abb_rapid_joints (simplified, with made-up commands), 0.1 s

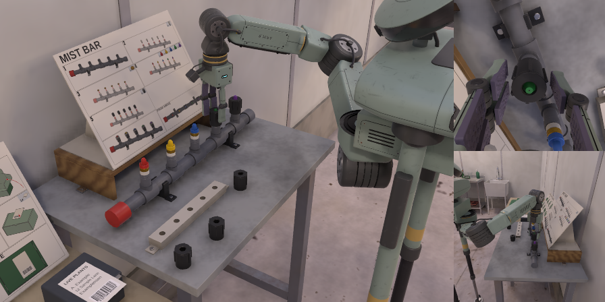R joints 61 108 -68 104 -66 106 -19, 664 -37 126, 0 0 -100, -93 36 0, 46. Torso joints 577. Base. Camera -69 1019 798, 47 -71 -53, -83 -55 0
MoveAbsJ [60.9,108.2,-67.8,104.0,-66.1,105.8,-18.8], v10, fine, tool0;
g_MoveTo 46.0;
Set_torso [577.1];
Set_base [0.0,0.0,0.0];

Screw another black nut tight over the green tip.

MoveAbsJ [60.7,107.9,-67.5,103.8,-66.2,106.2,-46.7], v20, fine, tool0;
Set_torso [575.9];
Set_base [0.0,0.2,0.0];
